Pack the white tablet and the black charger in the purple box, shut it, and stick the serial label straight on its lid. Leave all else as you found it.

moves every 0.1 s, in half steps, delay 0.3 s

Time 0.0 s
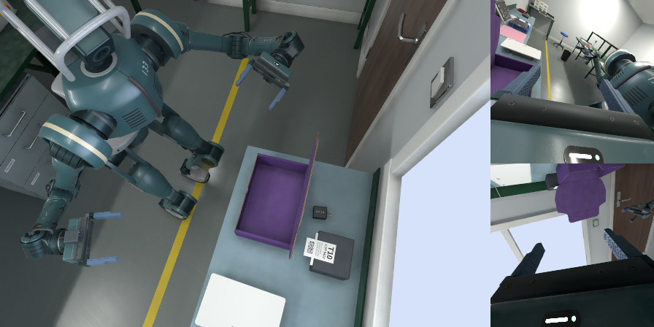C566 R402704288599508511489505599110e323745338 L493687385444507418420470552110e478723473

hold
Le498512486
Le494528464
Le490538447
Le489538437
Le488534433
Le487530431
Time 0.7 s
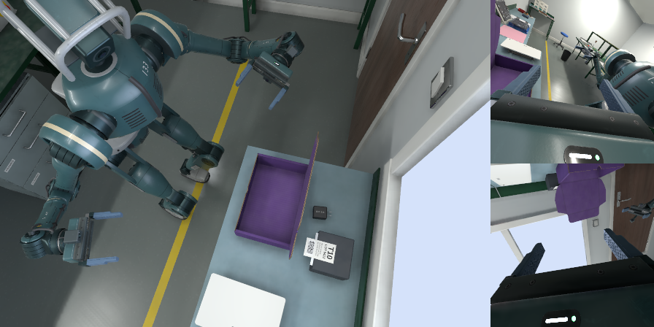C566 R402704288599508511489505599110e323745337 L493687385444507418420470552110e477728467

Le487524429
L500502500e492516446
hold
hold
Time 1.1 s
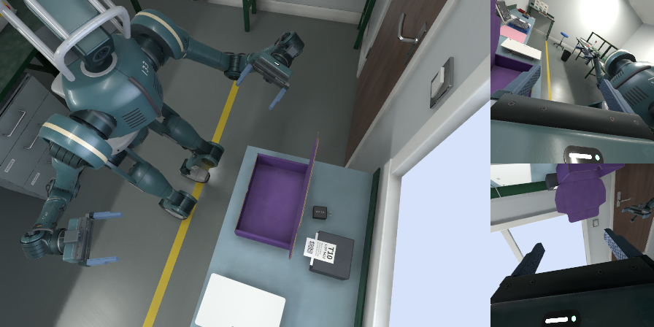C566 R402704288599508511489505599110e323745338 L493687385444507417420470552110e474734453

hold
hold
R511514493490500501460 L504510514503488510460e484510542
R521526484480500501460 L510522528505474519500e467524569
R526532481473500501460 L512530538506468523500e455532570
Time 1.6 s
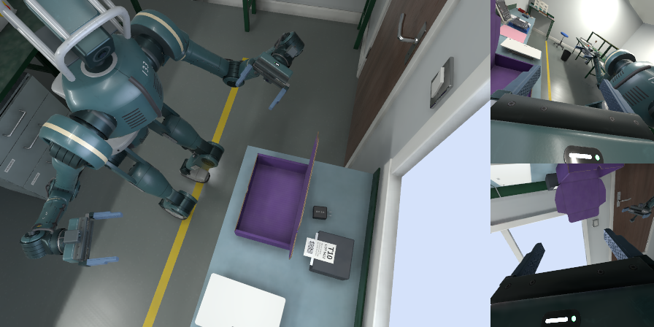C566 R402704288599508511489505599110e323745337 L493687385444507418420470552110e474735450

R526532481473500501500 L512530536506470523500
R526534482473502501500 L512530536506470523500
R529534484473502501460 L514532536507468525500
R529534484475500501463 L514532536509468525500
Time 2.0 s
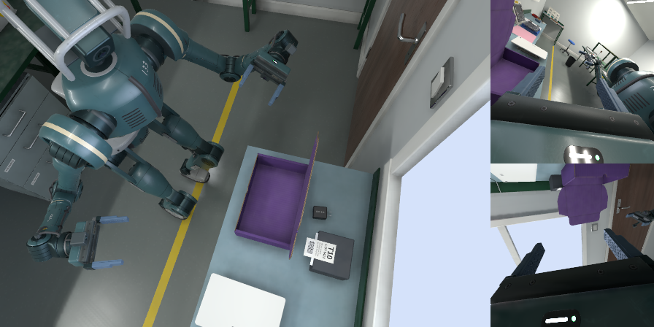C566 R406709285599509510488520597107e328748336 L495692391458504409417459537086e466741463

R531534483475500501500 L512532536508470523500
R533534485473502501500 L512530538506470523500
R536534488474502503500 L515532539506470523500
R536534488474500503500 L515532539506470523500e445516525
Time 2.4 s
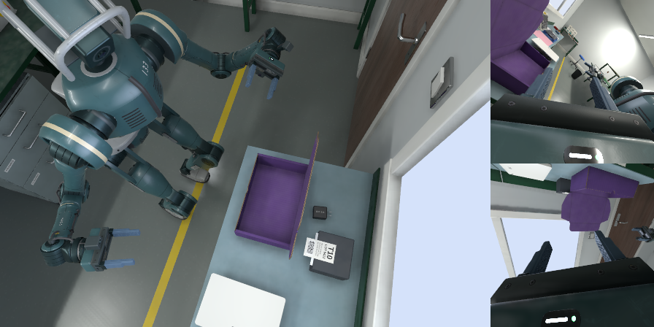C566 R412716282599511508489537592071e332751336 L498698399479504402419443515070e454746472

R536534488475500501500 L512532538506470523500
R537532492473500501500 L512532538506468523500
R538532494473502501500 L513534540508468523500
R540532495473502501500 L513534540508470523500
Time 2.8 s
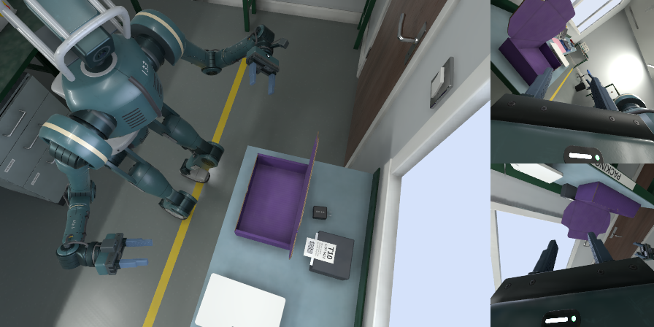C566 R419723279599512505489554583056e337753336 L501705407500506400429430495070e443749478

R541532497475500501500 L513534540506470523500
R543530497475500501500 L511534541506470523500
R543530497473500501500 L511534541506470523500
R544530501474500503500 L511534541506468523500
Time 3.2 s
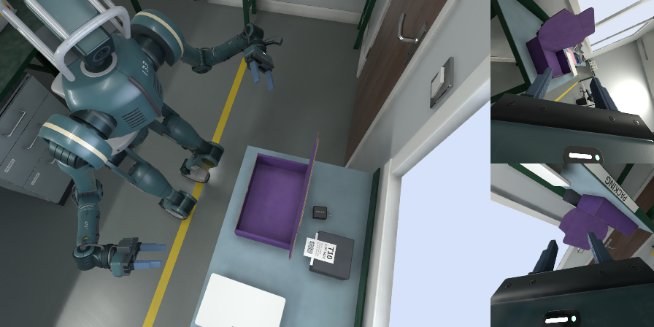C566 R426729278599513502490567573056e341755337 L503711414519512403443421479070e434750481

R542528503474502503500 L512536542507468525500e460502507
R543528505475502501500 L512536544507468525500
R543526505475500501500 L512534542508470523500
R543524507473500501500 L510534543508470523500
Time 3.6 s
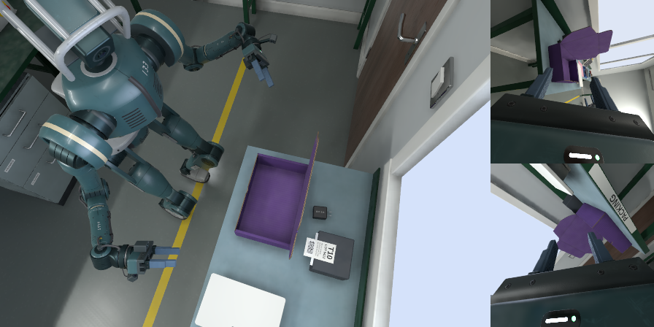C566 R435735278599513500489580559056e346756338 L505718423537521410463414465070e424750485

R544522509473500501500 L510536543506468523500
R542522511475500501500e529506515 L510536543506468523500
R542522511475500501500 L510536543508470523500
R541520512473500501500 L508534545508470523500
